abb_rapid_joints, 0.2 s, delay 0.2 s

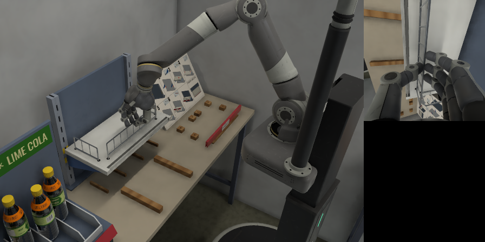R joints -3 29 39 105 -52 49 40, 575 307 293, 29 5 -96, 94 17 29, 0, tips 0 -13 176, 30 10 178, 0 9 178, -30 9 178. Torso joints 835. Base. Camera -325 1100 1159, 51 -63 -59, -76 -65 3
MoveAbsJ [-3.3,29.2,38.5,105.2,-52.3,48.6,40.3], vmax, fine, tool0;
g_MoveTo 0.0;
Set_thumb [0.0,-13.2,175.6];
Set_index [30.3,10.4,177.8];
Set_middle [0.0,9.4,178.0];
Set_ring [-30.3,8.7,177.8];
Set_torso [834.7];
Set_base [0.0,0.0,0.0];

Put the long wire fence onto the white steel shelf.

MoveAbsJ [-3.8,29.8,37.8,105.7,-52.9,47.4,41.6], vmax, fine, tool0;
Set_thumb [0.0,1.0,169.4];
Set_index [30.3,3.4,174.8];
Set_middle [0.0,1.2,175.0];
Set_ring [-30.3,0.7,174.7];
Set_base [0.2,0.0,0.0];
